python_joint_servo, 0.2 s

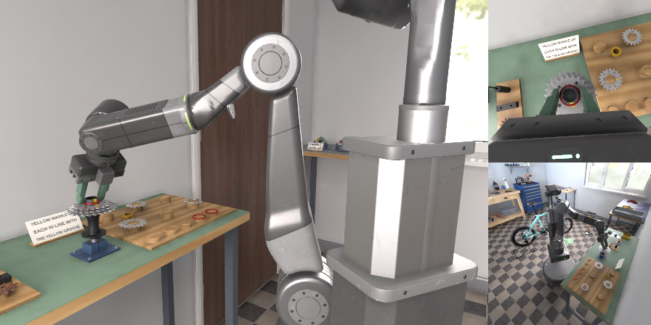R joints -60 17 86 -22 51 44, 431 388 139, 48 24 -84, 44 -90 0, 41. Torso joints 254. Base. Camera -481 353 381, 91 -37 -19, -37 -93 0
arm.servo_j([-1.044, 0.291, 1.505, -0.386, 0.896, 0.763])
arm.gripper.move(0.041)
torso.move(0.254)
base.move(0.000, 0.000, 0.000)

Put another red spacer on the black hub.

arm.servo_j([-1.044, 0.294, 1.509, -0.389, 0.891, 0.766])
arm.gripper.move(0.054)
